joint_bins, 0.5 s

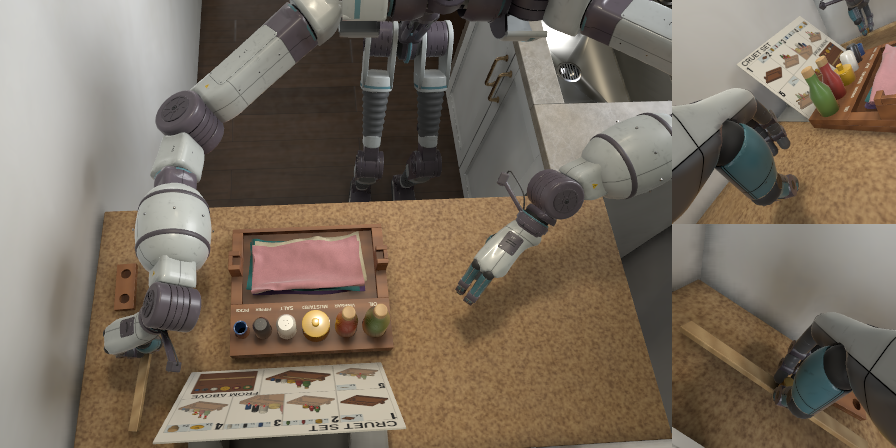R joints 89 52 -48 68 30 -101 87, 826 -665 57, 0 2 -100, 5 -100 -2, 5, tips 22 45 152, 30 69 154, 5 72 154. L joints 133 50 -113 121 48 -33 57, 710 40 131, 23 -19 -95, -72 62 -30, 40, tips 21 -28 153, 30 -88 155, 6 -88 154. Torso joints 438. Base. Camera 1051 -296 1214, -41 4 -91, 2 100 3

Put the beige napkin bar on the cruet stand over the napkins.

136 134 129 139 132 115 125 0 128 128 128 128 128 128 128 128 128 129 128 128 128 128 128 128 85 128 128 128 128 128 128 128 128 128 127 128 128 128
